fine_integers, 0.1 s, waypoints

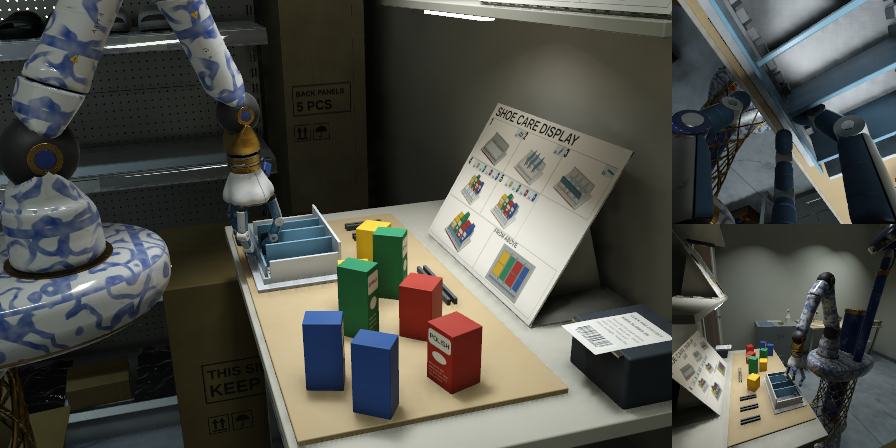R 395 63 918, 6 4 -100, 35 -94 -2, 37, tips 0 -45 150, 15 9 147, -15 9 146. Base. Camera 62 -1067 1388, 38 86 -35, 91 -42 -4
39525,6324,91763,-30570,-5495,-1008,3701,0,-4489,15036,1489,884,14650,-1502,862,14639,0,0,0

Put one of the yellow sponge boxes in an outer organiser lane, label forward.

40511,3673,96763,-30498,-5449,-1081,4435,0,-5679,14893,1543,969,14558,-1519,889,14694,1,1,-3
